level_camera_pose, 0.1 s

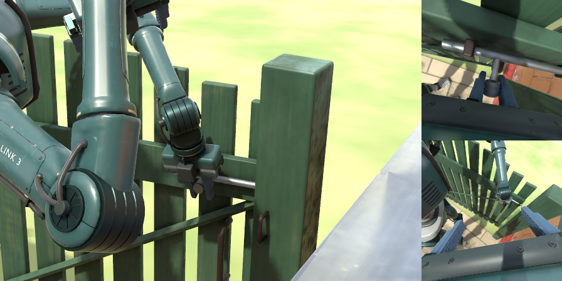R -120 229 993, 1 65 76, 90 -33 27, 110. L 0 628 1313, 21 91 35, 93 -7 -36, 23. Camera 1561, 1 36 93, 100 -3 0
R470557498501565576590467527110 L500657578521591535593493464023

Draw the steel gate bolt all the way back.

R470557498501565576590466527110 L493656567522591534591493458000
